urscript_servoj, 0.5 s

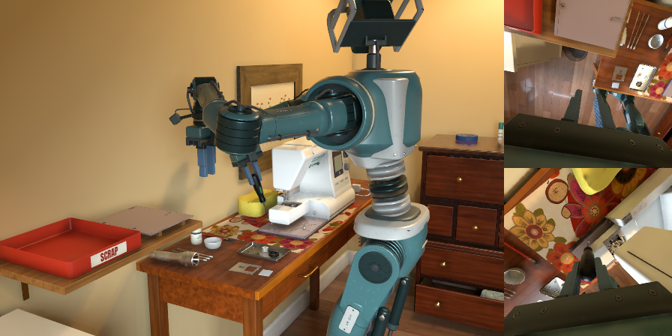R joints 86 24 -103 67 -85 94 -111, 509 -185 948, -27 -17 -95, -40 -88 27, 25. L joints 82 77 -68 123 95 -102 46, 357 328 1098, 0 0 -100, -1 -100 0, 23. Torso joints 472. Base. Camera -393 1389 1382, 49 -85 -21, -87 -50 -2
servoj([1.4966, 0.4102, -1.7920, 1.1686, -1.4765, 1.6320, -1.9377]) # right
rq_move(196) # right
servoj([1.4229, 1.3377, -1.1944, 2.1426, 1.6662, -1.7834, 0.8023]) # left
rq_move(201) # left
set_torso([0.472])
set_base([0.000, 0.000, 0.0000])

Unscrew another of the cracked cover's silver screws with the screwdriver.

servoj([1.5263, 0.4089, -1.8459, 1.1771, -1.4372, 1.6078, -0.8352]) # right
rq_move(254) # right
